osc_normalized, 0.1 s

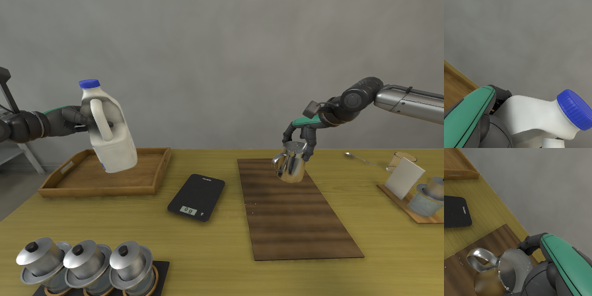R 603 -228 415, 1 0 -100, 94 35 0, 65, tips 15 8 125, 24 89 125, 6 87 125, -10 43 56, -22 42 51. L 629 335 511, 50 -82 -29, -84 -54 9, 61, tips 6 -5 123, 21 -80 126, 4 -82 126, -13 -86 121, -27 -89 109. Base. Head 0 24. Camera 159 2 702, 85 0 -53, 0 -100 0

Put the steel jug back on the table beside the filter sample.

[0.000, 0.000, 0.000, 0.000, 0.000, 0.000, -0.05, 0.000, 0.000, 0.000, 0.000, 0.000, 0.000, 0.000, 0.000, 0.000, 0.000, 0.000, 0.000, 0.000, 0.000, 0.000, 0.000, 0.000, 0.000, 0.000, 0.000, 0.000, 0.05, 0.000, 0.000, 0.000, 0.000, 0.000, 0.000, 0.000, 0.000, 0.000, 0.000, 0.000, 0.000, 0.000, 0.000, 0.000, -0.040, -0.128, -0.001, 0.000, 0.000]
